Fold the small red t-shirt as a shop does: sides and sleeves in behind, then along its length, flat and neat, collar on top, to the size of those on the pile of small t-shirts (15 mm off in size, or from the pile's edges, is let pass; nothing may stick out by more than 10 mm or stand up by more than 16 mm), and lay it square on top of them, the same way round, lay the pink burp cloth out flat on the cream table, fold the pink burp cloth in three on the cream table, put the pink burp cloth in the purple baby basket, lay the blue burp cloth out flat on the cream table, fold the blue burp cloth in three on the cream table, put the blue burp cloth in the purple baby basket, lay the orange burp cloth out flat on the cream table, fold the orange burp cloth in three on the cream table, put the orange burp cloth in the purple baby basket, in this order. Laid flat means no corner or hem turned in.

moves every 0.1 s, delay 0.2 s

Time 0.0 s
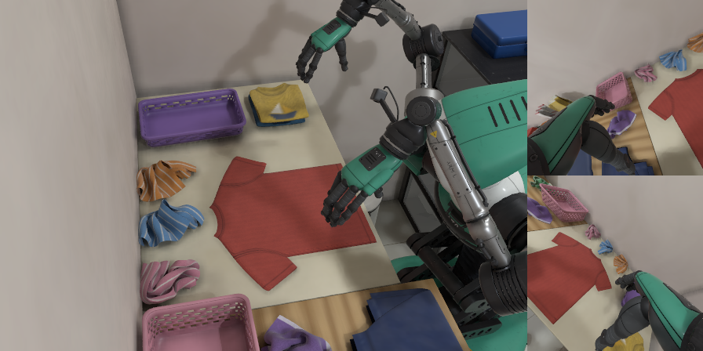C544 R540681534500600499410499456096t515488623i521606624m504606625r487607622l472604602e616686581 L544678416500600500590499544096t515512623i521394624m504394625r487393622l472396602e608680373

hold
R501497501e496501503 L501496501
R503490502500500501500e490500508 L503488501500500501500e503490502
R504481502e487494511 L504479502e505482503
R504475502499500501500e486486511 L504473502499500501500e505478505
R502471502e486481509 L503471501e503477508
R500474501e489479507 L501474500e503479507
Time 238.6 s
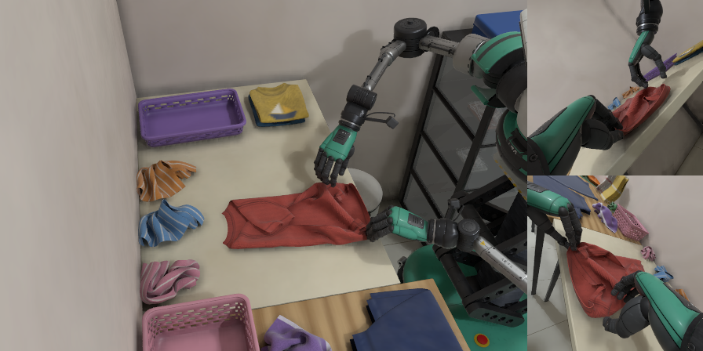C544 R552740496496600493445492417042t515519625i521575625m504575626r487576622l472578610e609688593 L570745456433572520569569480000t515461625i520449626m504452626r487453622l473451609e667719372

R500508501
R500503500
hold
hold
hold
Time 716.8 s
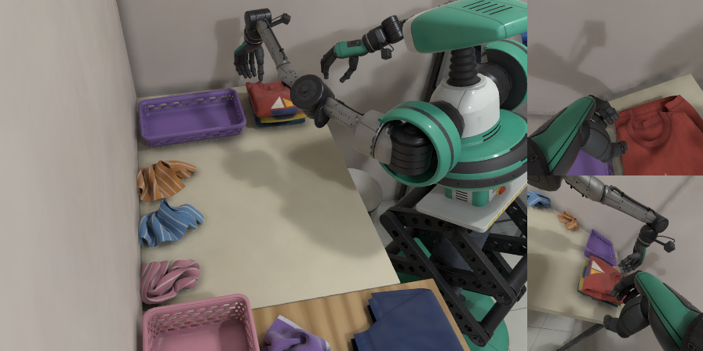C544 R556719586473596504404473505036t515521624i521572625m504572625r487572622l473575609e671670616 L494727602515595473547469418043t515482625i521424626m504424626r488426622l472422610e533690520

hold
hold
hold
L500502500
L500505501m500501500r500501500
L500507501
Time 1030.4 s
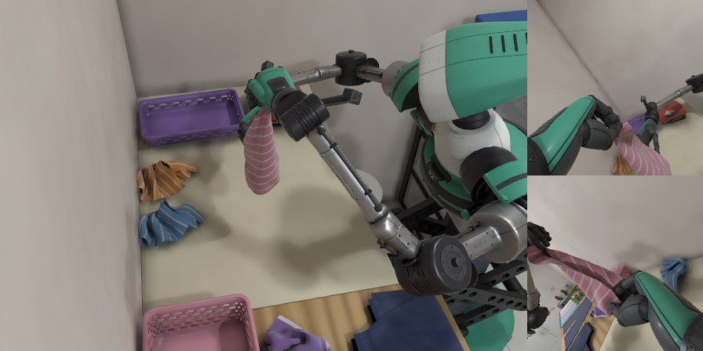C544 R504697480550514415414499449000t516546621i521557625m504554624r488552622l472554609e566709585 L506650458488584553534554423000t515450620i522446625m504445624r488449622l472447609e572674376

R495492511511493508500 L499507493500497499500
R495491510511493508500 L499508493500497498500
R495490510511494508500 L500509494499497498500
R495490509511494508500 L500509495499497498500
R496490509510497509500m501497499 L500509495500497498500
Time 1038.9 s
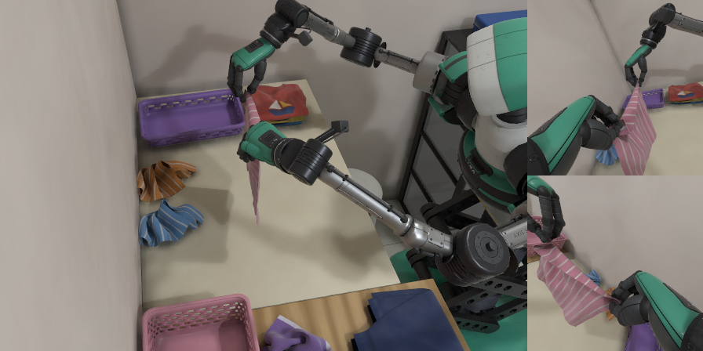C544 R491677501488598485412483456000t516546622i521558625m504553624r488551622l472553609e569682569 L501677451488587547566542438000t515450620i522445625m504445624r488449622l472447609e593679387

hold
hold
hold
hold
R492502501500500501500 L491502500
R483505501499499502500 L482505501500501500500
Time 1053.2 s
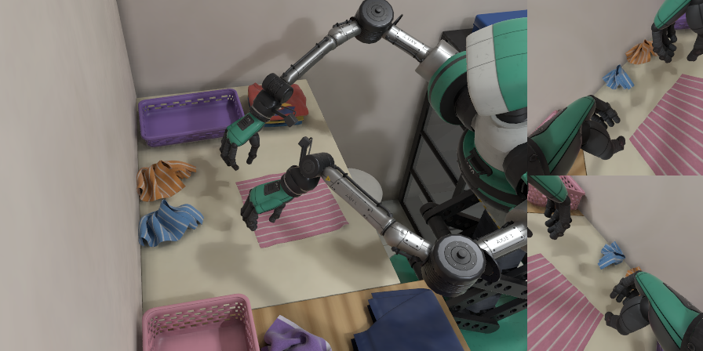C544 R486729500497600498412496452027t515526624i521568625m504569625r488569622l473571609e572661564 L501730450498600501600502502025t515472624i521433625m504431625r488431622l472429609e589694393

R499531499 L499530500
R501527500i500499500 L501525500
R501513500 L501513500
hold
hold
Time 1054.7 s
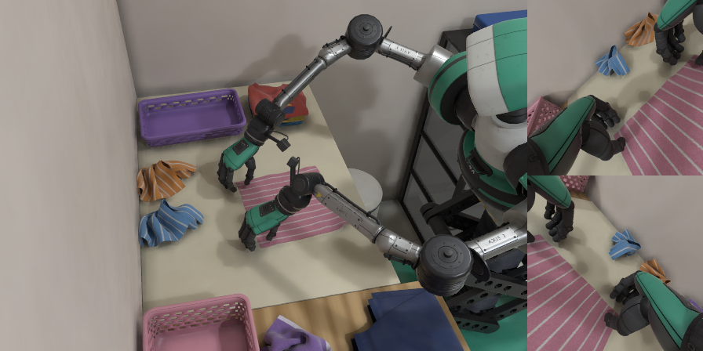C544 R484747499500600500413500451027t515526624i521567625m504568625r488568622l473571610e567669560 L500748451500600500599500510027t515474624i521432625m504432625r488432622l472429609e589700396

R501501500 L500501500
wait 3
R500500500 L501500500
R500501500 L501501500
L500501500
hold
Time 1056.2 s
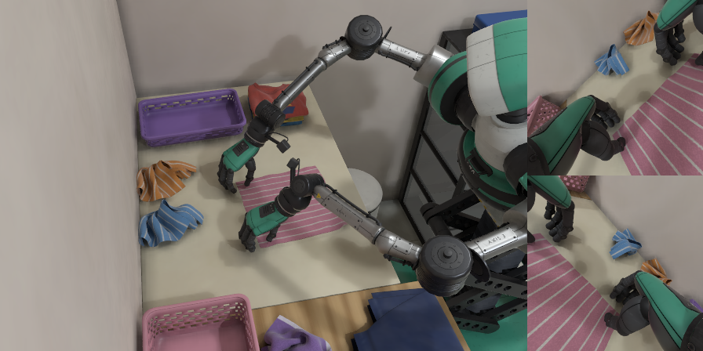C544 R484748499500600500413500451027t515526624i521567625m504568625r488568622l473571610e567670560 L500749451500600500599500510027t515474624i521432625m504432625r488432622l472429609e589701396

R501500500 L501500500
L501501500
R500500500
R500500500 Lt500500501
hold
hold
R500500500
R500501500 Lt500501500
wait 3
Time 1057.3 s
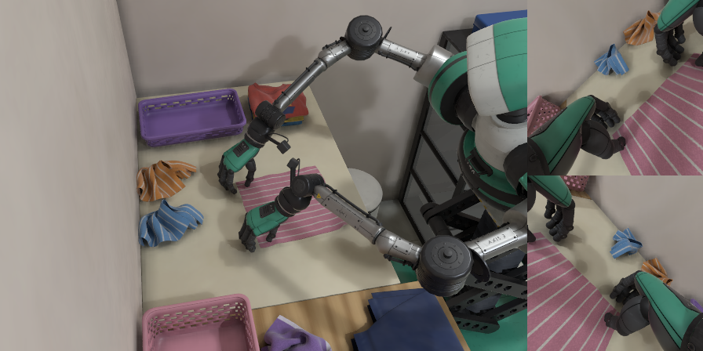C544 R485748499500600500413500451027t515526624i521567625m504568625r488568622l473571610e567670560 L500749451500600500599500510026t515474624i521432625m504432625r488432622l472429609e589701396

R500500499 Lt500501500
R500501500
R500501500 Lt500502500
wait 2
R501501501r500496500l500496500 L501501500t500499500r500504500l500504500
R502501501t500505499i500497499m500498499r500494500l500493500 L502501500t501494499i500503500m500502500r500505500l500506500
R502501501t501512498i500493499m500496499 L502501500t500497500i500504500m500504500r500503500l500503500
R502501501t501512497i500493498 L502501500t500496500i500502500m500501500r500503500l500503500
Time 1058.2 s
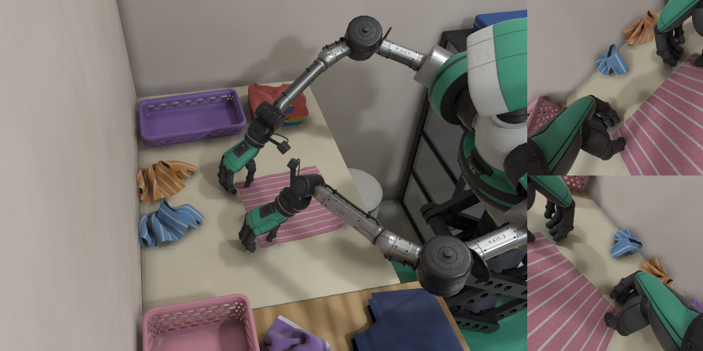C544 R485749499500600500413500451027t515526624i521567625m504568625r488568622l473570610e567670560 L500749451500600500599500510027t515474624i521432625m504432625r488432622l472430609e589701396

R502500501t501516496i500492498m500495499r500498500 L502501500t500501501i500501500m500501500
R502500501t501515495i499492498m500494499r500497500l500498500 L502501500t500498501i500504500m500505500r500503500l500503500
R502500501l500497500 L503501500t500498500m500505500
R502500502t500503499m500497499r500496500l500496500 L503501500t500497500i500505500m500505500r500503500l500503500
Rt499489505i501502502m500499501r500499500l500498500 L502501500t500499500i500501500m499500500r500505500l500504500
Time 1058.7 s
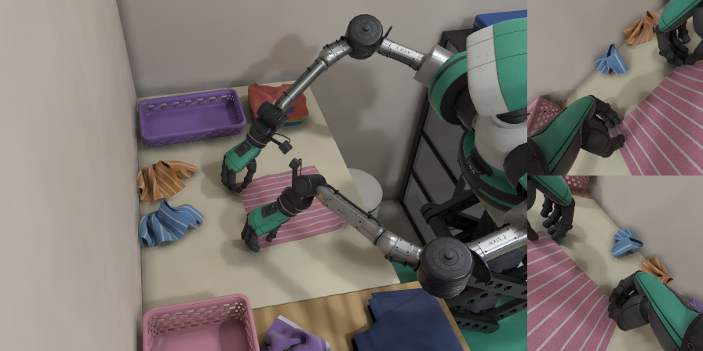C544 R486749499500600500413500450000t516544620i521557623m504562624r488561622l473564610e567669561 L501749451500600500599500510018t515469624i521436625m504436625r488438622l472436609e589701396

R502499501i501504502m500502502r500498500l500498500 L502501501t500492498i500504499m500502499l500504500
R502499501t500499501i501500500m500500501r500498500l500498500 L503501501t501484494i499508497m500504498r500504500l500504500
R502500501t501509497i500496498m500497499r500497500l500497500 L503501500t502480492i499511496m501506498
R502500501t502515494i499492497m501495498 L502500500
R502500501t501514495i499493498m501495499 L502499500t501491496m500503499r500501500
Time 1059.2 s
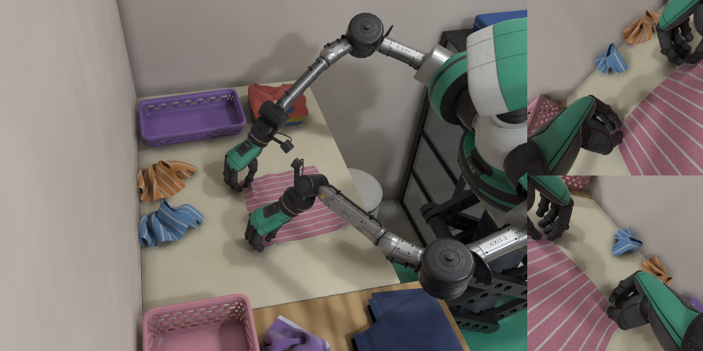C544 R487749500500600500413500451006t515539623i521559625m504560625r488558622l472559610e568669561 L502749451500600500599500510002t516459622i521443624m504441624r488444622l472441609e589702395

Ri499493498m500497499 Lt499511505i501497502m499498502r500502500l501503500
Rt499490504i500503502m499502502r500497500l500497500 Lt499508505i501500502m499501502r500505500l501506500
Rt500494504i501499501m500498502r500494500l500494500 Lt500505504i500501501m500502502r500505500
Rl500494500 Lt500498501i500504500m500504500r500505500l500506500
Rt500501501i500497500m500495500r500494499l500495500 Lt500497501i500505500m500505500r500504500
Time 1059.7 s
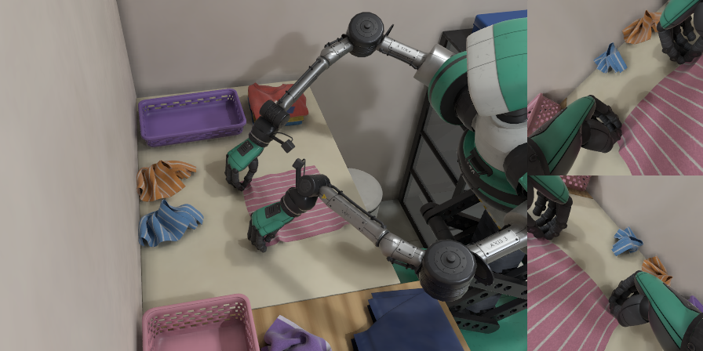C544 R487749500500600500413500451000t515546621i520557624m504555624r488555622l472556610e568669562 L503749451500600500599500510000t515459623i521444625m504444625r488447622l472445609e590702394

Rt500502501i500496500m500495500 Lt500496500i500505500m500505500
Rt500503501m500495500 Lt500495500i500506499m500505500
Rt500504500i500495500m500495500r500499500 Lm500501499
Ri500494499 Lt501488496i499507497m501503498
Rt500504499i500493499 L500502500t502478492i498513495m501507497
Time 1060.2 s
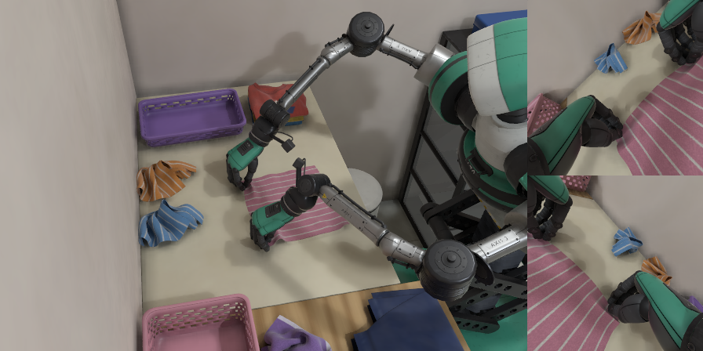C544 R487748500500600500413500451000t515543625i521554626m504551626r487547621l472549610e568668562 L503749451500600500599500510000t515458625i521448626m504450626r488453622l472451609e590702394

Rt501505498i499496498m500497498 Lt503473489i498515494m501509497
Rt502514495i498492497m501495497
Rt503523490i498488495m501493496 Li499516493
Rt503524489i499486494m501493496 Li500517493
hold
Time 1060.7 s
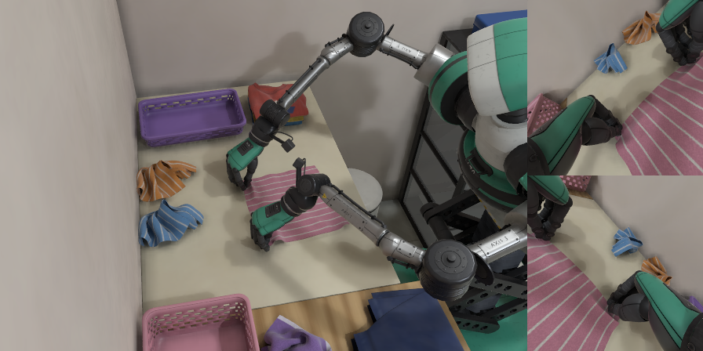C544 R487748500500600500413500451000t515544625i521552626m504548625r487547621l472549610e568668562 L503749451500600500599500510000t513454625i520448626m504452626r488453622l472451609e590702394

hold
Rt502521491i496487494
hold
R500500500 L500501500
R500498501i499485494 L500499500
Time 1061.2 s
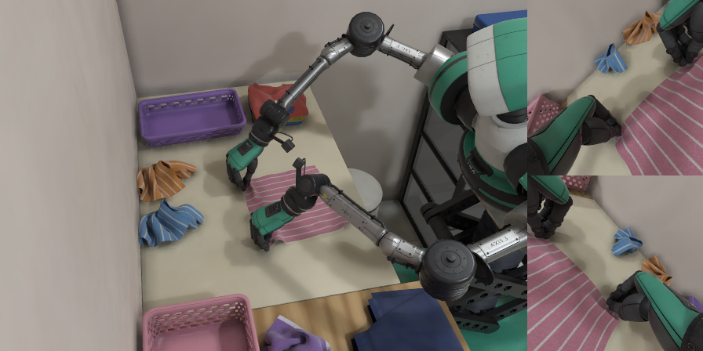C544 R487749500500600500413500451000t515547624i521553626m505547625r487547621l472549610e568669562 L503749451500600500599500510000t513455625i517447626m504452626r488453622l472451609e590702394

R500496501t503519491i500485494m500495497r500501500 L500497500t504476490l500499500
R500494500t502510495i501490496m500500498r500504500l500503500 L500494500t503486495i503511496m500502498r500497500l500496500
R501493499t501499499i501496498m499505500r500506500l499505500 L501492500t502497498i503507498m500499499r500496500l499495500
R501492500t500487500i501508500m499512500r500512500l500512500 L501492500t502510500i502496499m500495498r500490500l500492500
R501492500500500501500t500492501i500501499m500506501r500505500l500505500 L501493500500500501500t501503499i501501499m500498499r500497500l500497500
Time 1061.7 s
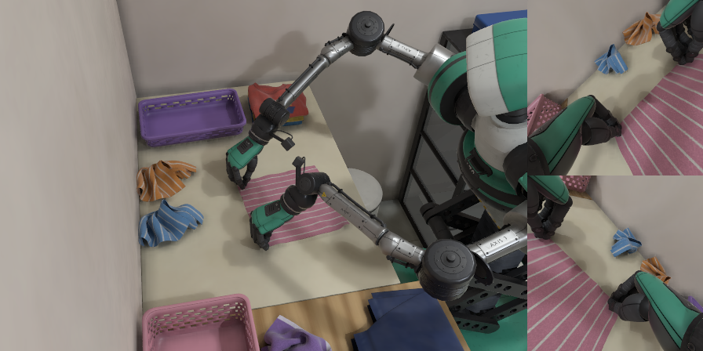C544 R487747501500600500413500451000t515547624i521554626m505548624r487549621l472551610e569668562 L503747451500600500599500510000t513455625i519447626m504451626r488451622l472449609e590701394

R502493501499500502500t500489501i500505500m500508501r500508500l501506500 L502493501500500502500t501507500i501495500m500493501r500494500l500494500
R503495501t500495501i500501500r500503500l501503500 L503494501500500502500t501502500i501497500m500496501r500498500l500497500
R504495502499500502500t500491500i500508500m500509500r500508500l501506500 L504495501500500502500t500508500i500492500m500491500r500492500l501494500
R503496501t500488500i500512500m500512500r500510500l499512500 L503496501t500512500i500488500m500488500r500492499l500491500
Rt500488500i500512500m500512500r500510500l500512500 Lt500515500i500485500m500488500r500488500l499486500
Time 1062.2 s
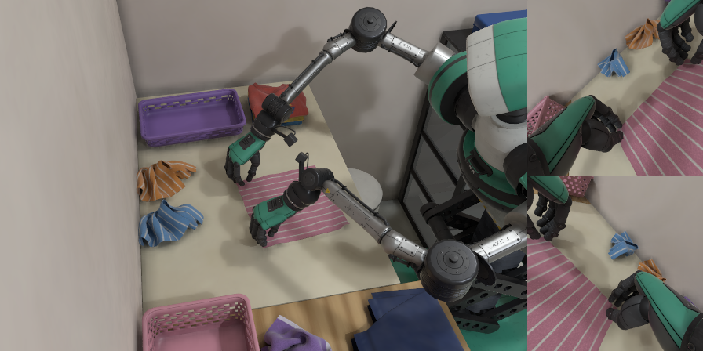C544 R488744501498600499413498451010t515534625i521559626m504559625r487560621l472561610e570666564 L504744451497600500599503510004t515463624i521444625m504444626r488443622l472441609e590700393

R501500500r500508500 Lm500489500r500490500l500488500
Rl501504499 Lr500492500
hold
Lt500501500r500498500
R500500500 L501500500
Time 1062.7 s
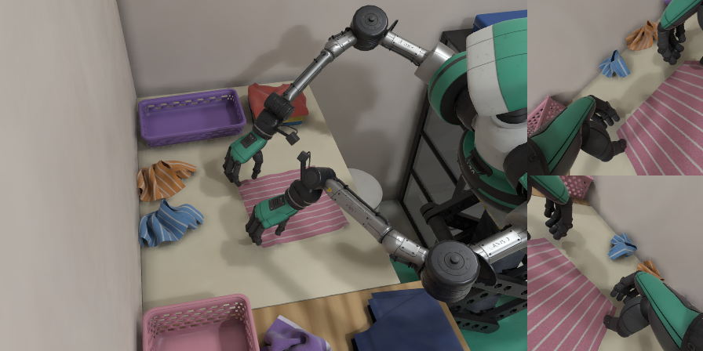C544 R489743501497600498413496450035t515522625i521572626m504572625r487572621l473574609e571665565 L504743452497600500599503510035t515478624i521428625m504428625r488429621l472426609e590700392

R500502500 L501502501
R501504500t500501500i500499500m500499500 L501505501m500501500
R501506500 L501506502
R501507499r500499500l500499500 L501507502t500499500i500501500r500501500l500501500
R501507499 L501507502
R501506499 L501507502m500501500
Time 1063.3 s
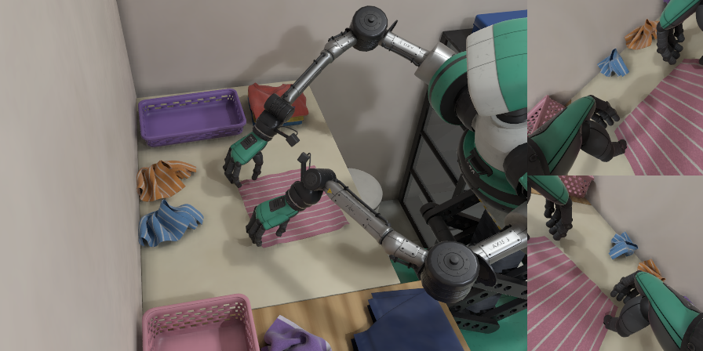C544 R489744501497600499413497450034t515522625i521571626m504572625r487573621l473574609e570666565 L505745452497600500599503510035t515478624i521428625m504428625r488427621l473426609e590701393

R501505499 L501506503
R500504499 L501504502
R500502500
hold
hold
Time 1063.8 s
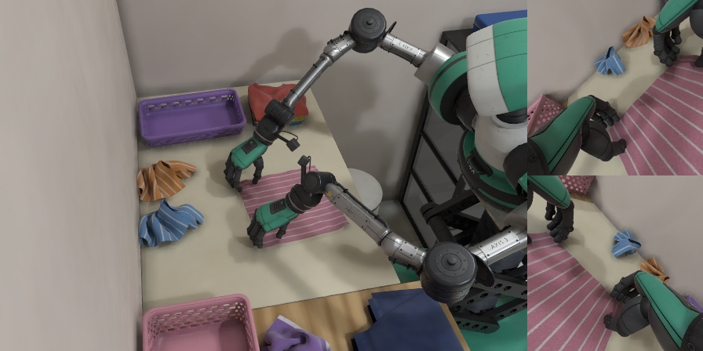C544 R489748500497600499413497450034t515522625i521571626m504571625r487572621l473574609e570667564 L505749453497600500599503510033t515478624i521429625m504429625r488428621l472427609e590702393

R501500500 L500500500
R501501500 L500501500
R500501500
hold
Rt500501500
hold
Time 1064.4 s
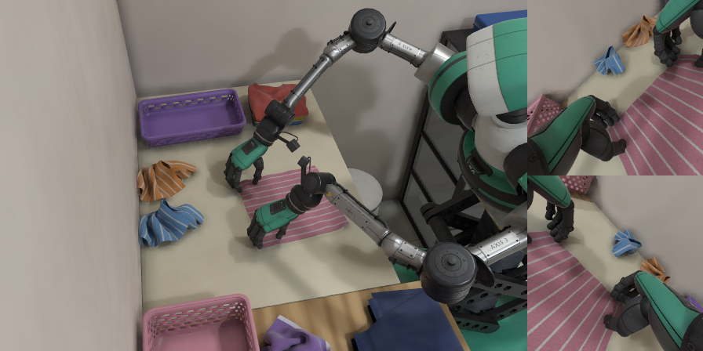C544 R489748500497600499413497450034t515522625i521571626m504571625r487572621l473574609e570667564 L505749453497600500599503510033t515478624i521429625m504429625r488428621l472427609e590703393

hold
L500501500e500497499
R500501500
Lt500499500
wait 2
R501501501t500502500i500498500r500495500l500496500 L501501500t500497500i500501500m500501500r500505500l500505500
R502501501t501507499i500496499m500498500r500494500l500494500 L502501500500500501500t501491498i500505499m500502499r500506500l500506500
R502501501500500501500t500504500i500496500m500495500r500497500l500497500 L503501500t502483496i499509498m500505499
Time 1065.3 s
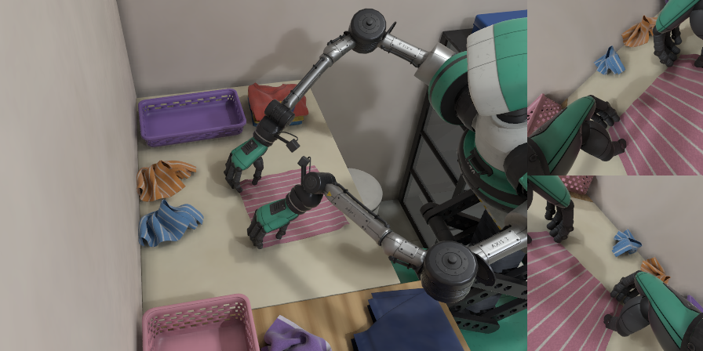C544 R489748500497600499413497450033t515523625i521571626m504571625r487572621l473574609e570667564 L505749453497600500599503510033t515477624i521429625m504429625r488428621l472427609e590702393

R502501501t501505499i500497500m500498500r500497500l500496500 L503501500t502479493i499512497m500506498r500503500l500503500
R502501502499500501500t500500501i500499500m500499500r500499500l500498500 L502500500t501484495m500506499r500503500l500502500
R502501502t500503500i500495500m500495500r500496500l500497500 L502500500500500501500t501490497i500506499m500505499r500503500l500503500
R502501502i500496500m500495500 L503499501t498513506i501496503m500501502l500502500
R502501502500501501500t500503500i500495500m500495500r500496500l500496500 L503500500500500501500t499512505i501495502m500498501r500503500l500504500
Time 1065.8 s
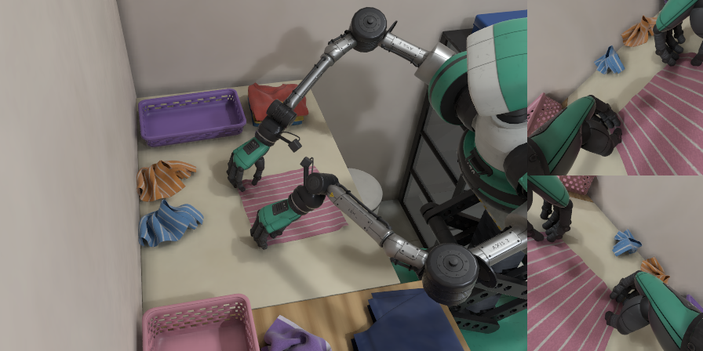C544 R490748501496600498413496450024t515528624i521567625m504568625r487566621l473567609e570666565 L506749453496600500599504510002t517456618i520441623m504436623r488435621l472433609e591702392

R502501502t500501500i500499500m500499500r500495500l500495500 L502500500t500502501i500501500m500501500r500502500l500502500
R502501502499500501500t500508498i500495499m500498499l500495500 L502500500499500501500t500505502i500499501m500500501r500502500l500502500
Rt500499500i500499500m500499500r500499500l500499500 Lt500498500i500502500m500501500r500503500l500503500
Rt500505499i500496499m500498500r500497500l500497500 Lt501491497i500505498m500502499
R500500500t501511497i499494498m500496499 Lt501485495i500509497m500505498r500503500
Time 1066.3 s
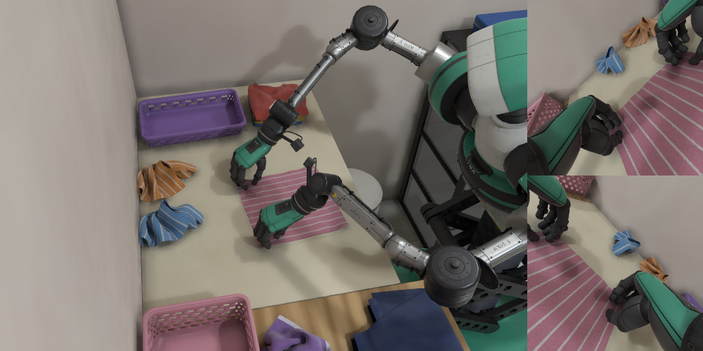C544 R491748502495600497413494451013t515534623i521561625m504563625r487559621l472561609e571666566 L507749453494600499599506510008t516462622i521440624m504438624r488439621l472437609e591703391

Rt501514495i499492497m500495498 Lt501490496i500505498m500503499
Rt501509497m500496499r500498500l500498500 Lt499512504i500496502m500499502r500497500l500497500
Rt499490503i501506502m500502501r500504500l500504500 Lm500498502
Rt499489504l500505500
L501500500
